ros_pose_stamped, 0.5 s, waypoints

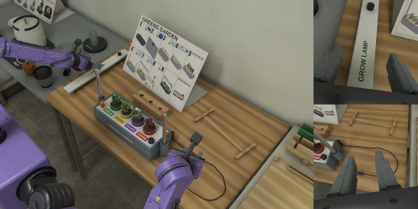R 453 -425 308, 73 30 -62, 37 -93 0, 32. L 641 370 84, 79 6 -61, 7 -100 0, 73. Base. Camera -16 -757 1133, 47 49 -73, 72 -70 0
right_pose: {position: {x: 0.4531, y: -0.4249, z: 0.3084}, orientation: {x: -0.883, y: -0.170, z: -0.429, w: 0.085}}
right_gripper: {position: 0.0321}
left_pose: {position: {x: 0.6405, y: 0.3701, z: 0.0837}, orientation: {x: -0.895, y: -0.029, z: -0.444, w: 0.017}}
left_gripper: {position: 0.0728}
base: {forward: 0.0000, left: 0.0000, turn_left: 0.000}

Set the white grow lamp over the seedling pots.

right_pose: {position: {x: 0.4530, y: -0.4249, z: 0.3085}, orientation: {x: -0.883, y: -0.170, z: -0.429, w: 0.085}}
left_pose: {position: {x: 0.6570, y: 0.3712, z: 0.0454}, orientation: {x: -0.895, y: -0.029, z: -0.444, w: 0.017}}
left_gripper: {position: 0.0598}
